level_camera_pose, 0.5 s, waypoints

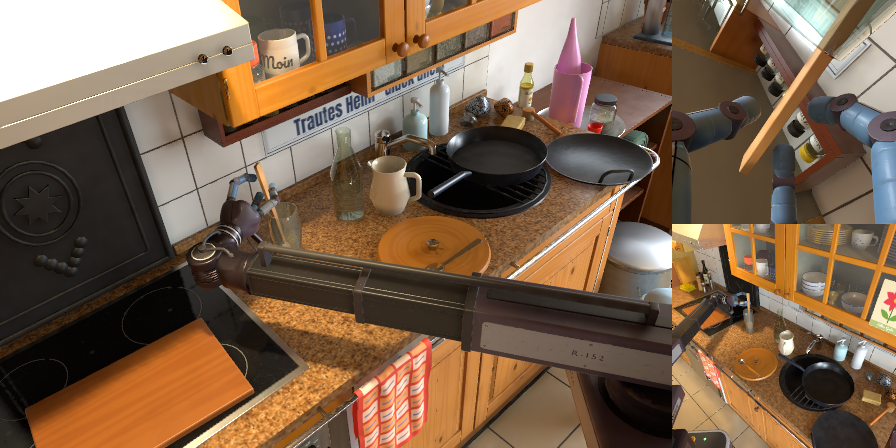R -227 663 1045, 32 -7 94, -93 14 33, 38, tips 0 -27 146, 23 14 146, -23 13 146. Camera 902, -5 60 80, 100 9 0
R443666511532493594407514533038t500500500i500500500m500500500

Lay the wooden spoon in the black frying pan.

R444666511532493594407514533023t500508500i494497500m507497500
